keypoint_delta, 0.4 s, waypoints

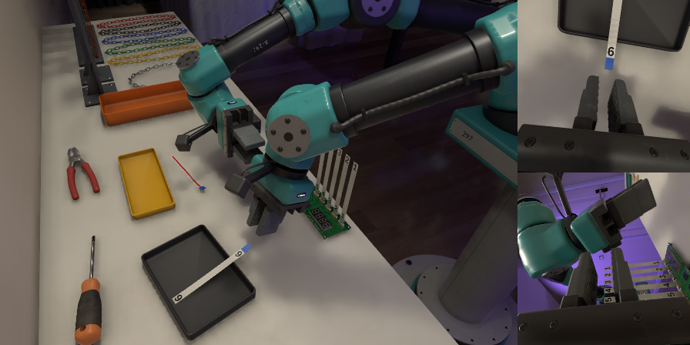R -7 378 494, 46 0 -89, -2 100 -1, 20. L 12 440 379, -29 93 -24, -58 2 81, 15. Camera 517, 1 66 75, 100 -1 0

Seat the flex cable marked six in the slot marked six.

R500499501499501498499501498 L487548497505503505507504507
